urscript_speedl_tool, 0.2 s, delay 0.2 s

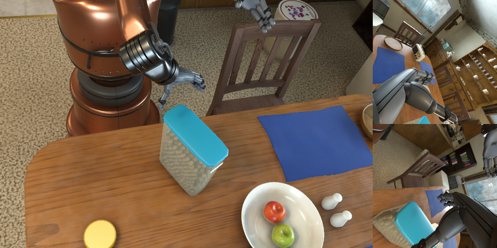R 86 644 510, 14 98 -17, 75 0 66, 81, tips 13 -20 98, 18 99 99, 4 99 99, -11 99 97. L 236 455 627, -1 -4 -100, -93 -38 2, 81, tips 13 10 103, 18 -89 104, 3 -89 105, -11 -90 102. Camera 1747, 13 82 55, 99 -16 0

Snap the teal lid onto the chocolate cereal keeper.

speedl(in_tool([0.021, -0.003, -0.019, 0.01, 0.09, 0.00]), a=5) # right
rq_move(0) # right
set_thumb([0.000, 0.000, 0.000]) # right
set_index([0.000, 0.000, 0.000]) # right
set_middle([0.000, 0.000, 0.000]) # right
set_ring([0.000, 0.000, 0.000]) # right
speedl(in_tool([0.000, 0.000, 0.000, 0.00, 0.00, 0.00]), a=5) # left
rq_move(0) # left
set_thumb([0.000, 0.000, 0.000]) # left
set_index([0.000, 0.000, 0.000]) # left
set_middle([0.000, 0.000, 0.000]) # left
set_ring([0.000, 0.000, 0.000]) # left
